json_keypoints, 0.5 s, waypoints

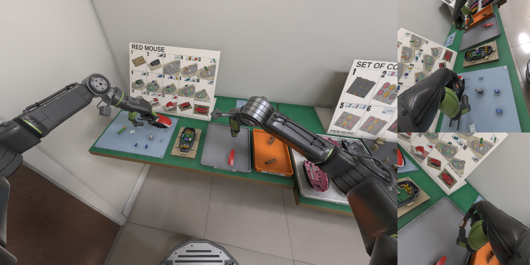R 534 -134 57, 4 0 -100, 100 1 4, 10, tips 18 29 106, 18 64 108, 6 45 63, -10 42 56, -22 41 51. L 561 215 58, 1 0 -100, -33 94 -1, 7, tips 17 -31 107, 18 -63 108, 6 -43 74, -10 -40 66, -21 -39 59. Base. Head 0 48. Camera 103 1 522, 67 0 -74, 0 -100 0
{"right": {"points": [529.7, -134.2, 176.5, 519.3, -133.9, 56.0, 549.5, -133.7, 57.2], "thumb": [17.5, 29.2, 106.4], "index": [17.7, 63.6, 107.8], "middle": [6.4, 45.2, 62.6], "ring": [-10.3, 42.2, 56.2], "little": [-21.7, 41.3, 50.8]}, "left": {"points": [560.0, 215.5, 178.3, 556.4, 227.9, 58.2, 565.4, 202.2, 58.3], "thumb": [17.3, -30.8, 106.7], "index": [18.0, -62.8, 107.7], "middle": [6.3, -43.2, 73.8], "ring": [-10.4, -40.3, 65.9], "little": [-21.5, -39.2, 59.4]}, "base": [0.0, 0.0, 0.000], "head": [-0.002, 0.836]}

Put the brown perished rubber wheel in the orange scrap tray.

{"right": {"points": [516.9, -240.8, 175.2, 511.8, -241.3, 54.9, 531.6, -238.6, 55.7], "thumb": [18.0, 33.4, 104.5], "index": [18.5, 58.0, 105.2], "middle": [6.4, 44.9, 62.8], "ring": [-10.5, 42.4, 56.0], "little": [-21.1, 40.8, 51.6]}, "left": {"points": [559.8, 214.4, 179.1, 556.2, 226.9, 59.0, 565.2, 201.2, 59.2], "thumb": [17.3, -30.4, 105.9], "index": [18.0, -62.7, 108.2], "middle": [6.3, -43.3, 74.0], "ring": [-10.5, -40.4, 65.8], "little": [-21.2, -39.2, 59.5]}, "base": [-0.1, 0.2, 0.000], "head": [-0.005, 0.834]}
